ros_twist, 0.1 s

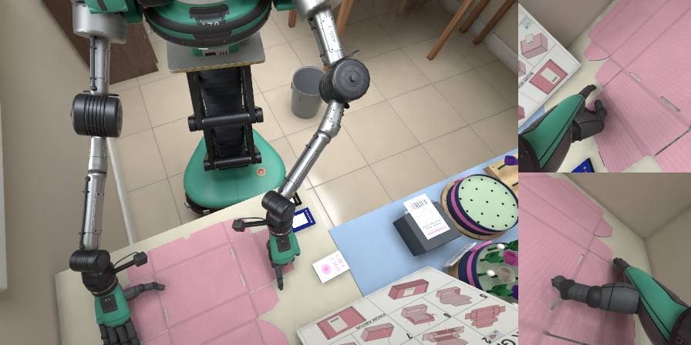R 661 -319 748, 0 0 -100, 100 10 0, 96, tips 102 18 85, 27 143 97, 4 154 102, -17 145 98, -39 125 83. L 574 84 761, -20 -3 -98, -97 -11 20, 0, tips 31 -83 87, 28 -145 95, 5 -40 63, -9 -38 58, -21 -37 54. Base. Camera 715 7 1605, -43 8 -90, 17 99 1

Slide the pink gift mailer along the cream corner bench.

right_twist: {linear: {x: -0.033, y: -0.007, z: -0.003}, angular: {x: 0.00, y: 0.00, z: 0.00}}
right_gripper: {position: 0.096}
right_thumb: {thumb_x: 0.000, thumb_y: 0.000, thumb_z: 0.000}
right_index: {index_x: 0.000, index_y: 0.000, index_z: 0.000}
right_middle: {middle_x: -0.002, middle_y: 0.042, middle_z: -0.055}
right_ring: {ring_x: 0.000, ring_y: 0.000, ring_z: 0.000}
right_little: {little_x: 0.000, little_y: 0.000, little_z: 0.000}
left_twist: {linear: {x: -0.033, y: -0.007, z: 0.013}, angular: {x: 0.00, y: 0.00, z: 0.00}}
left_gripper: {position: 0.001}
left_thumb: {thumb_x: 0.000, thumb_y: 0.000, thumb_z: 0.000}
left_index: {index_x: -0.013, index_y: 0.022, index_z: 0.021}
left_middle: {middle_x: 0.000, middle_y: 0.000, middle_z: 0.000}
left_ring: {ring_x: 0.000, ring_y: 0.000, ring_z: 0.000}
left_little: {little_x: 0.000, little_y: 0.000, little_z: 0.000}
cmd_vel: {linear: {x: 0.000, y: 0.000}, angular: {z: 0.00}}
